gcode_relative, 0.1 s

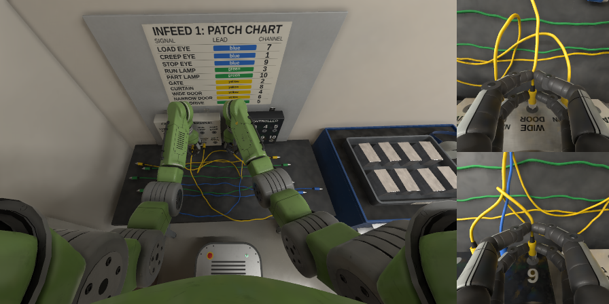R 573 -26 85, -1 0 -100, -4 100 0, 0, tips 19 -8 144, 18 5 143, -18 10 145, -18 -12 145. L 564 177 86, 0 0 -100, -3 100 0, 0, tips 19 7 144, 18 -6 143, -18 -11 145, -18 11 145. Base. Head 0 57. Camera 102 0 793, 54 0 -84, 0 -100 0

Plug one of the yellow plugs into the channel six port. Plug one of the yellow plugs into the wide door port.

T1 G91 G1 X2.6 Y0.1 Z0.3
T2 G91 G1 X3.1 Y-0.1 Z0.5
M100 (base) -0.3 0.0 0.0
